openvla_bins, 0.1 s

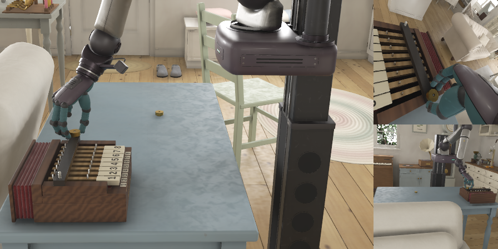R -282 15 1398, -3 93 38, -72 24 -65, 31, tips 15 24 124, 24 69 126, 6 70 125, -10 41 66, -22 39 59. Base. Camera 1431, 2 -93 -36

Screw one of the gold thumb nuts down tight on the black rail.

128 128 128 130 90 113 81 128 128 128 128 128 128 128 128 128 128 128 128 128 128 128 128 128 128
